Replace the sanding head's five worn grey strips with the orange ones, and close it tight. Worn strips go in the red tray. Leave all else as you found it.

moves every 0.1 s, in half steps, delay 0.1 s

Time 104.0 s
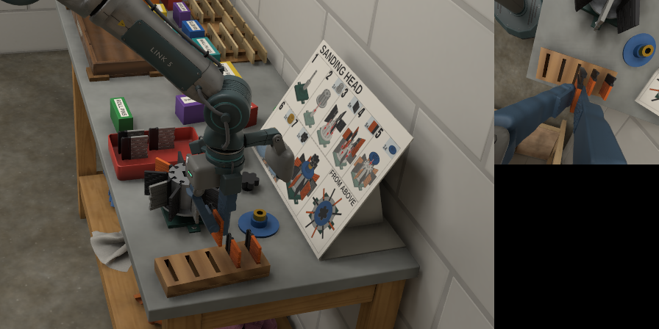C534 R507721528500600500591500541004e427604532

R501462592499440502500
R503470604500432500500
R500474605500430500500
R500476605500430500500
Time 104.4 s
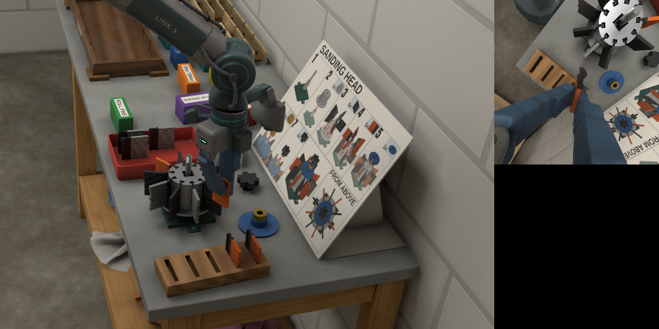C534 R508713547500600500564500577004e424601541

R502476605501430502500
R501480602503430501500
R500498588502440499500
R499518570502454500500
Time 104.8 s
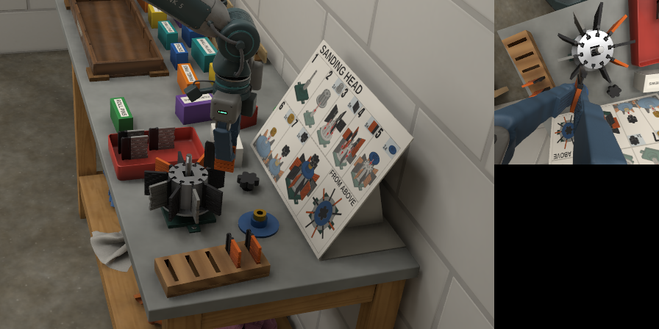C534 R508710568500600500519500598004e424601552

R500528540500474500500
R499528514
R498514500
hold
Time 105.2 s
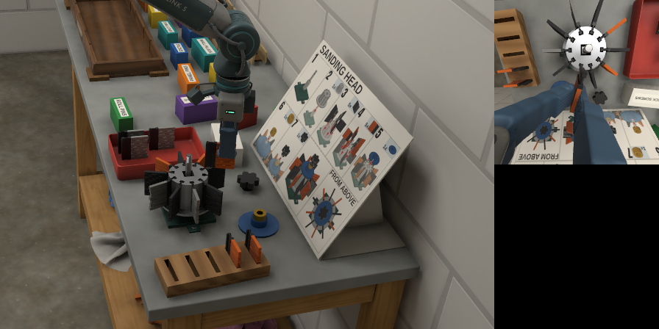C534 R509715576500600499503501600004e425605557

hold
R498498500
hold
hold
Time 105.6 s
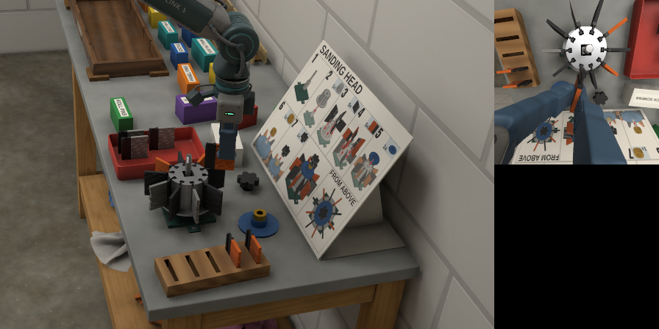C534 R509716576500600500503500600004e425606557

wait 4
R498498498
hold
hold
hold
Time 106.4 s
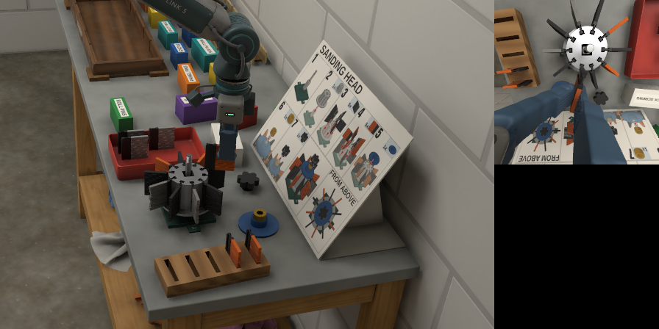C534 R509716575500600500503500600004e426606557

R494504500
R492510500
R492514500
R494516500
R496518498
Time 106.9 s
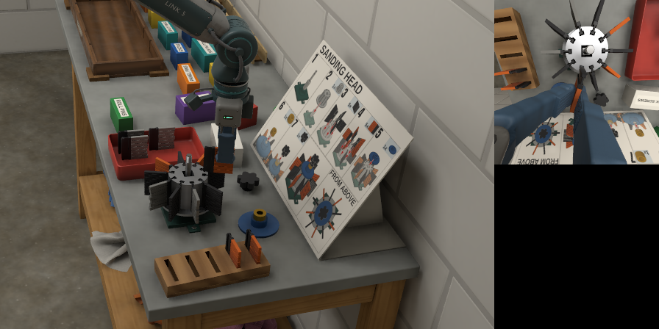C534 R508718575500600500503500600004e426606557

R498516500
R498508500
hold
hold
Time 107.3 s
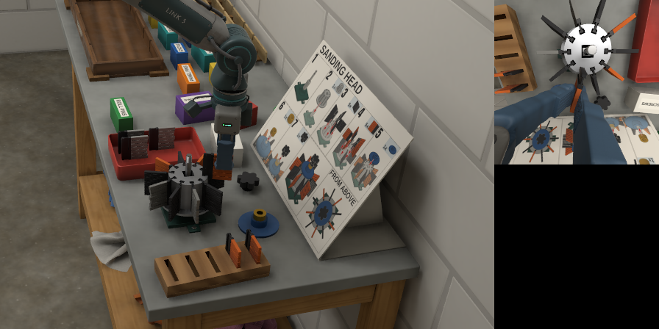C534 R508722575500600500503500600004e427608557

hold
R498516500
R498538500
R498552500
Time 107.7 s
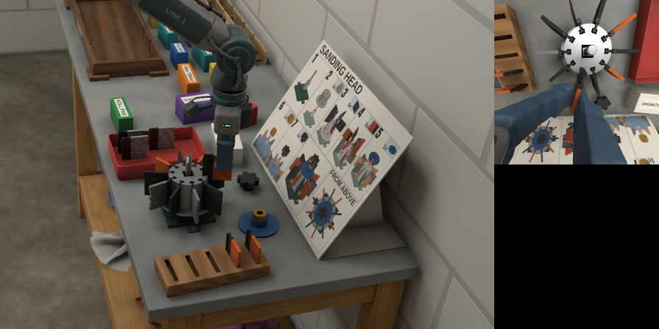C534 R508723575500600500503500600004e427608558

R500552500
R498540500
R498526500502500498511
hold
